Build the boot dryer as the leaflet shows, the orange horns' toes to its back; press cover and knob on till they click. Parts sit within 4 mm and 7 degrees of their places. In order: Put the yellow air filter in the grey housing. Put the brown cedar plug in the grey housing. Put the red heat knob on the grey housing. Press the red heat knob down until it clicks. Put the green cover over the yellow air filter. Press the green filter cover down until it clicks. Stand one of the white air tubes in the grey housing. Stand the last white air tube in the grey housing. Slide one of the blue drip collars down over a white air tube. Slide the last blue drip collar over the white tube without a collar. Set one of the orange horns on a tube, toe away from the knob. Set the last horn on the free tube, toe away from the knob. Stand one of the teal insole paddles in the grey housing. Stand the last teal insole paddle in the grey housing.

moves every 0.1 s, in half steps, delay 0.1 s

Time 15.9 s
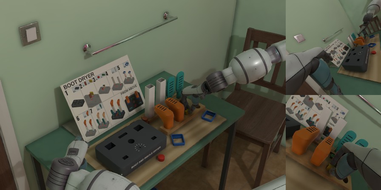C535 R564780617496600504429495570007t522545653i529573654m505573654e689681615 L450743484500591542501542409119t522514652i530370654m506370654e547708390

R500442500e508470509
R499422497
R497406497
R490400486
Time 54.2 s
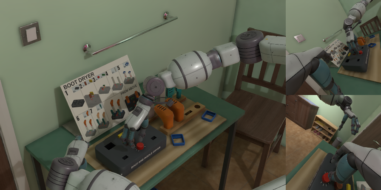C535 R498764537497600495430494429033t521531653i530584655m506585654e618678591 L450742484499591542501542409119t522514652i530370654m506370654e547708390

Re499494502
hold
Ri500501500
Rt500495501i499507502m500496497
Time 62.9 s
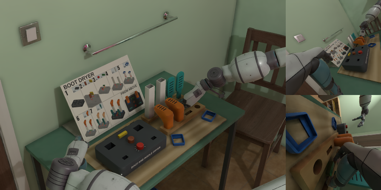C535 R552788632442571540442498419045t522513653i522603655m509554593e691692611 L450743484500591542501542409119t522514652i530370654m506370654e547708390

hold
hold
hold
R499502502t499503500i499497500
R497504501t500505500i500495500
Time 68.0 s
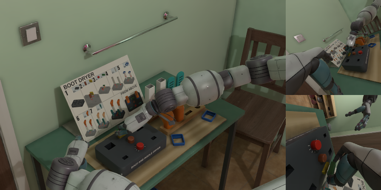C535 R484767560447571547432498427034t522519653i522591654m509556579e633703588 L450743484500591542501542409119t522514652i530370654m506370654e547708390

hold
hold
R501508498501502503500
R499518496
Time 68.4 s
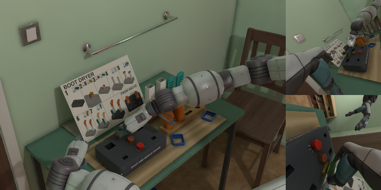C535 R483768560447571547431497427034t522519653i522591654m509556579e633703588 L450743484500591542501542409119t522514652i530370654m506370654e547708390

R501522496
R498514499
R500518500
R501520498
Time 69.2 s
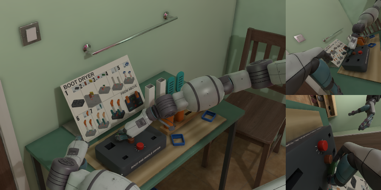C535 R484773559447570548431497428034t521519653i522591654m509556579e633708585 L451743484500591542501542409119t522514652i530370654m506370654e547708390

hold
Rt502509499i501491499
Rt500503500i500497500
Rt500499500i500501500
hold
Rt500499500
Rt501499500i500501500
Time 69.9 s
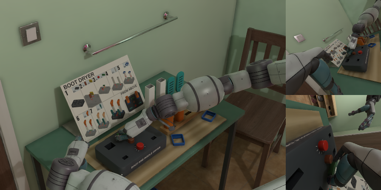C535 R484774559447570548431497428036t521518653i522593655m509556579e633708585 L451743484500591542501542409119t522514652i530370654m506370654e547708390

Rt501497500i500503500
Rt501495500i500505500
Rt501494500i500503500
hold
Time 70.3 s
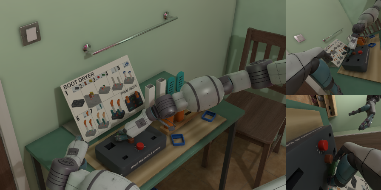C535 R484774559447570548431497428040t521516653i522596655m509556579e633708585 L450743484500591542501542409119t522514652i530370654m506370654e547708390

Rt502497500
hold
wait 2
R500498500t501500501
R500488500t501501501
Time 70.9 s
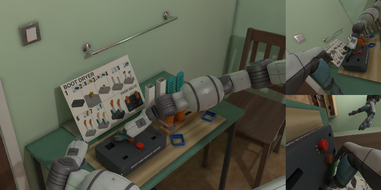C535 R484774559447570548431497428045t521511653i522597655m509556579e633708585 L450743484500591542501542409119t522514652i530370654m506370654e547708390

R500476500
R496468499493500496500t500503500i500502500m500499506
R493472496487500487500t500504500m500498509
R489482496483500482500t499503500m500498509
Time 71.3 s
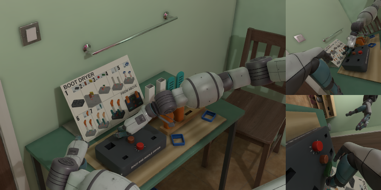C535 R483768559449573546431497428043t522513654i521598655m509555582e633705587 L451743484500591542501542409119t522514652i530370654m506370654e547708390

R487494494478498478500t499502500i500501500m500500507
R485498495474498475500m500501505
R483494494473498474500e451452490
R485494495473498474500m500500502e454468481
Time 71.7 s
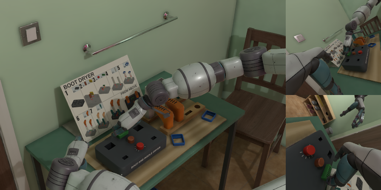C535 R481767557462586532431496428041t521515654i521599655m509554591e624694588 L450743484500591542501542409119t522514652i530370654m506370654e547708390

R485496495473500474500e457486471
R485498493473500474500e455498462
R485500493474498475500e453502455
R485500493474498477500e450500448
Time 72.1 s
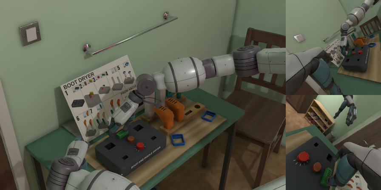C535 R478767556479597514431495428041t521516654i521599655m509554593e615689582 L451743484500591542501542409119t522514652i530370654m506370654e547708390

R485500493476500477500
R489502494481500481500
R493510496486500485500
R494518498492500491500
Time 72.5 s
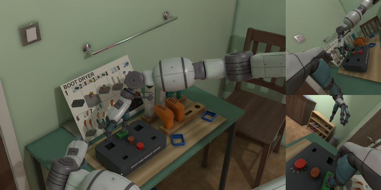C535 R476767553494600497430493428041t521515653i521599655m509554593e604689571 L450743484500591542501542409119t522514652i530370654m506370654e547708390

R498530499
R500540500t501503500
R500546500t502504500
R501546503
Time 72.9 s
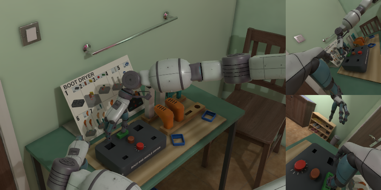C535 R476768553497600496430495428043t519513653i521599655m509554593e599688564 L451742484499591542501542409119t522514652i530370654m506370654e547707390

R501544503t503506500
R499534502
R499522502t504506501
R499506502
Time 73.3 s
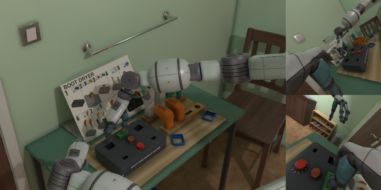C535 R476768553500600498430498428042t519514652i521599655m509554593e598687564 L451744483500591542501542409119t522514652i530370654m506370654e547708390

R499488502t505506501
R500480500t505506501
R500474500t502502500
Rt498498500
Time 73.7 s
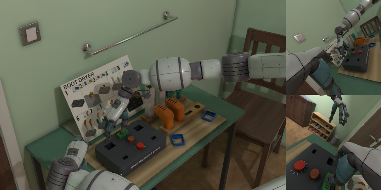C535 R475765553497600496430495428036t524520654i521599655m509554593e601688568 L450742484499591542501542409119t522514652i530370654m506370654e547708390

Rt497496500
R501506498
hold
hold
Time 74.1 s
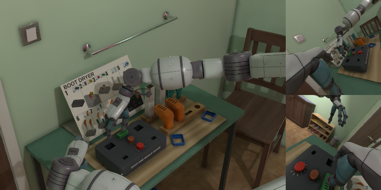C535 R476764553496600495430493429040t522517654i521599655m509554593e601688568 L450742484499591542501542409119t522514652i530370654m506370654e547708390

hold
hold
hold
R500506500
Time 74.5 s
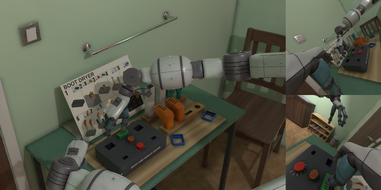C535 R476764553496600495430493429040t522516654i521599655m509554593e601688568 L450742484499591542501542409119t522514652i530370654m506370654e547708390

hold
hold
hold
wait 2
Rt500499500i500502500m500500501
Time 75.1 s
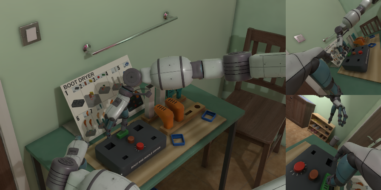C535 R476765553496600495430493429040t522516654i521599655m509554593e601688568 L450742484499591542501542409119t522514652i530370654m506370654e547708390

Rt500493501i501509502m499501514
Rt500482501i504519501m498512538
Rt500475499i506525499m497547555
Rt500478497i507517498m498571544
Ri505510498m499561521
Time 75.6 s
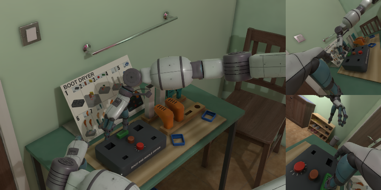C535 R476765553496600495430493429074t521499655i525619656m507568634e601688568 L450743484500591542501542409119t522514652i530370654m506370654e547708390

Rm500529502
Rm500511499
hold
hold
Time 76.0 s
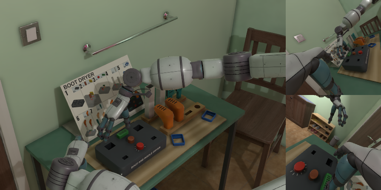C535 R476765553496600495430493429119t521486652i530629654m505627654e601688568 L450743484500591542501542409119t522514652i530370654m506370654e547708390

hold
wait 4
R500488500500504500500t500507501i500499500m500498500
R502470501500510500500t500510502i500495501m500495500e517484533
R504446506500520500500t500512501i500492501m500492500
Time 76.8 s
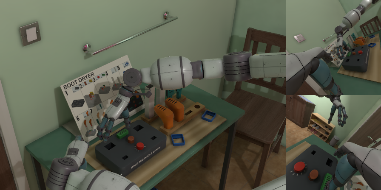C535 R476764553496600495429494429119t521488652i530629654m505630654e602688569 L450743484500591542501542409119t522514652i530370654m506370654e547708390

R509432511500526500500t500511500i500491500m500490500
R515422519498532499500t500511500i500490500m500489500
R520420530498536499500t500511500i500490500m500489500e547452570
R527424540500536500500t500511500i500490500m500489500e551446569
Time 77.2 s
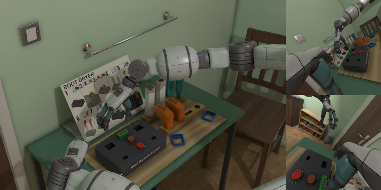C535 R477750555495600496417494444094t522503653i530617655m506618654e610681582 L450743484500591542501542409119t522514652i530370654m506370654e547708390

R533430548498536499500t500511500i500490500m500490500e554450562
R538438558498538499500t500511500i500490500m500490500e557456558
R543446569500538500500t500510500i500489500m500489500e560460555
R551456577498538499500t500508500i500489500m500489500e564466550
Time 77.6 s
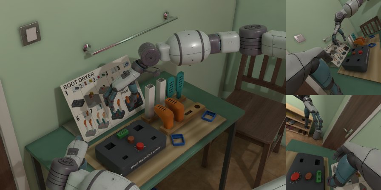C535 R484734566495600497405494469067t522517653i530604655m506605654e621670596 L450742484500591543501543409119t522514652i530370654m506370654e547708390

R551452582498538499500t500501500i500495500m500490500e567466547
R554456585500538500500t500501500i500495500m500495500e564468542
R555464583501536498500t500498500i500499500m501500500
R553458582501536498500t500509499i500493499m500498499
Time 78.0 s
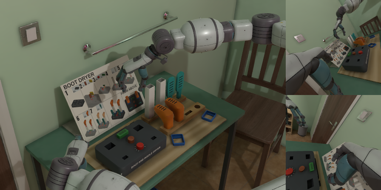C535 R496725584494600499400494498051t522522653i530594655m506593654e636662606 L451743484500591542501542409119t522514652i530370654m506370654e547708390

R551456582501538498500t499500500i500498500m500498500
R549470577501538498500t500502500i500498500m500499500e548478522
R545482569501538498500t500498500i500501500m500500501e541482517
R540500559501536498500e532494512
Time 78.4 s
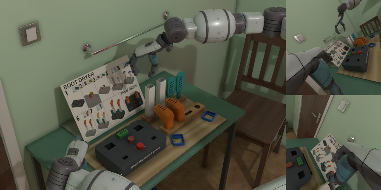C535 R507716601495600500404495526045t521525653i530590655m506591654e648658612 L451743484500591542501542409119t522514652i530370654m506370654e547708390

R534518551501536498500i500501500e521504507
R525536540501538498500e510512503
R517550531500538500500e499518497
R511564518501532498500e490524492
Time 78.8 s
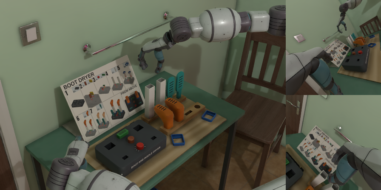C535 R515719613496600502415495552046t521525653i530591654m506592655e653658614 L450742484499591542501542409119t522514652i530370654m506370654e547708390

R505560512503528499500e484524491
R503552505503520499500
R501540498501512498500
R498516499
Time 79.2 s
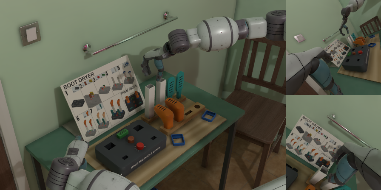C535 R517732616497600503428496569046t521525653i530591654m506592655e651663613 L451743484500591542501542409119t522514652i530370654m506370654e547708390

hold
hold
hold
hold
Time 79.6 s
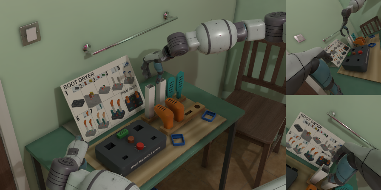C535 R517734616497600503429496571046t521525653i530591654m506592655e650664612 L451743484500591542501542409119t522514652i530370654m506370654e547708390

hold
hold
hold
R500498500
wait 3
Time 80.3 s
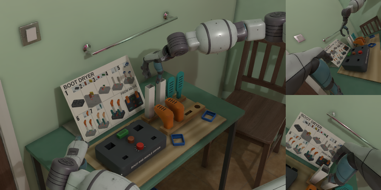C535 R516734616497600503429496571046t521525653i530591654m506592655e650664612 L450743484500591542501542409119t522514652i530370654m506370654e547708390

R492504491
R486510485
R485524482
R487536487
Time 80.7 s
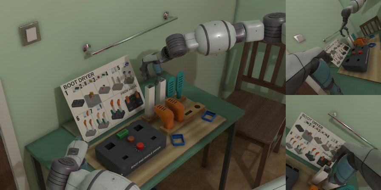C535 R514736614497600503429496571046t521525653i530591654m506592655e647666611 L450743484500591542501542409119t522514652i530370654m506370654e547708390

R494542494
R499540497e494512494
R500534500500498500500e495508496
R498524499
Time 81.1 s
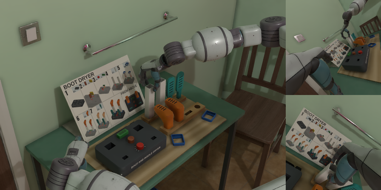C535 R513744613498600503429496570046t521525653i530591654m506592655e646669610 L450743484500591542501542409119t522514652i530370654m506370654e547708390

R501518498
hold
hold
hold
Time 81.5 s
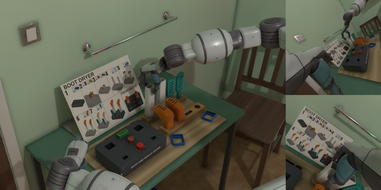C535 R513746613498600503429496570046t521525653i530591654m506592655e646670609 L450743484499591542501542409119t522514652i530370654m506370654e547708390

hold
hold
Rt500503500i500497500m500496499
Rt500504500i500495500m500494499
Rt500504500m500495500
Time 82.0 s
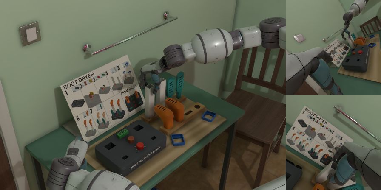C535 R513747613498600503429496570045t521525653i530591654m506591655e646670609 L450743484500591542501542409119t522514652i530370654m506370654e547708390

Rt500504500i500495500m500496500
Ri500495500m500496500
Rt500503500i500495500m500495500
Rt500503500i500495500m500496500
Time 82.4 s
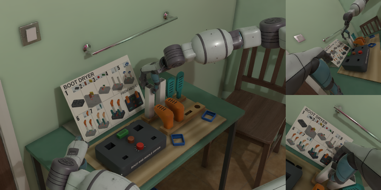C535 R513746613498600503429496570033t522530653i530583655m506584654e646670609 L450743484500591542501542409119t522514652i530370654m506370654e547708390

Rt500504500i500495500m500495500
Rt500499500i500501500m500499500
Rt501509498i500495498m500498499
Rt501519495i500489496m500496498
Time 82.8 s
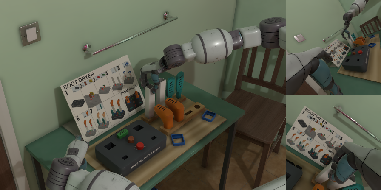C535 R513746613498600503429496570029t521531653i530581655m506580655e646670609 L450743484500591542501542409119t522514652i530370654m506370654e547708390

Rt502526493i500484495m500492497
R500492500
R500478500i499484495m500491497
R500460500
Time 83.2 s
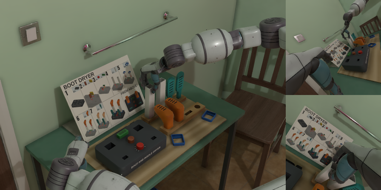C535 R513746613498600503429496570026t521533653i530580654m506580654e646670610 L450743484500591542501542409119t522514652i530370654m506370654e547708390

R499444497
R490436484e491472501
R477434461e475472494
R460444436e454480485
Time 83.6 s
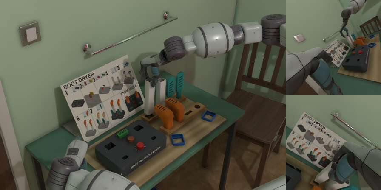C535 R512733610497600503429496570026t521533653i529580654m505580654e644664610 L451742484499591542501542409119t522514652i530370654m506370654e547708390

R449464418e441490475
R445478411e433496468
R441476409e430496463
R443480410e429498458
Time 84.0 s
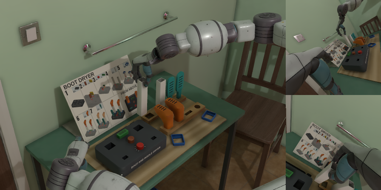C535 R502726595497600503429496570026t521533653i529580654m505580654e634663605 L450743484500591542501542409119t522514652i530370654m506370654e547708390

R444480408e431496454
R443476410e431492453
R444480408e433494449
R445486409502498501500e434496445
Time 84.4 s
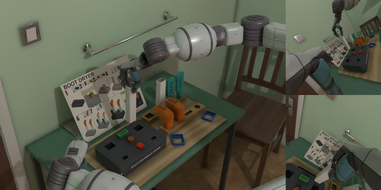C535 R490721576497600503429496570026t521533653i529580654m505580654e618661596 L450742484499591542501542409119t522514652i530370654m506370654e547708390

R444478408e435492441
R443478410e435490435
R445488409e436496431
R452508421499500502500e446504438
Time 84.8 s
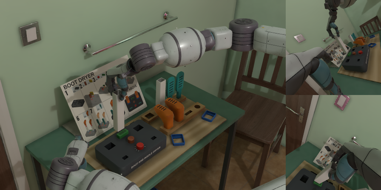C535 R477717556497600503428496569026t521533653i529580654m505580654e604660582 L450743484500591542501542409119t522514652i530370654m506370654e547708390

R465536445
R480550470
R492542491
R500524500
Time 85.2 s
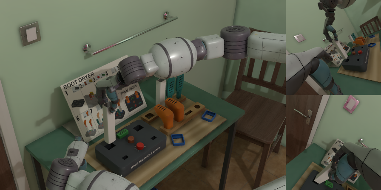C535 R469725543497600503428496569026t521533653i529580654m505580654e595664571 L450743484500591542501542409119t522514652i530370654m506370654e547708390

hold
hold
hold
R498500499
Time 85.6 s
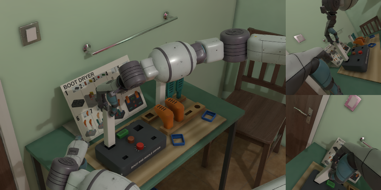C535 R469727543497600503428495569026t521533653i529580654m505580654e595665571 L451743484500591542501542409119t522514652i530370654m506370654e547708390

hold
hold
hold
hold
hold
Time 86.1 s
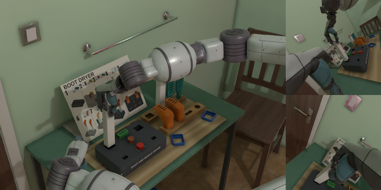C535 R469727543496600503428495569026t521533653i529580654m505580654e595665571 L450743484500591542501542409119t522514652i530370654m506370654e547708390

R497508503499498497500t501525493m501492497
R494516506497498495500
R496518505
R497516501
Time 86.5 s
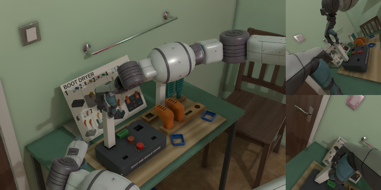C535 R468729543499600502427498569026t521533653i529580654m506580654e595666570 L450743484500591542501542409119t522514652i530370654m506370654e547708390

R500516500
R502520501
R500524500e499504497
R500526500
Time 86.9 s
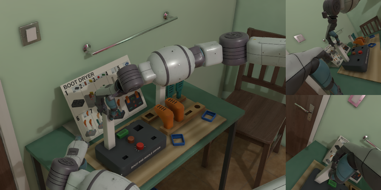C535 R468733543499600502427498569026t521533653i529580654m506580654e595668569 L450743484500591542501542409119t522514652i530370654m506370654e547708390

R500524500
R500522500
hold
R500500500
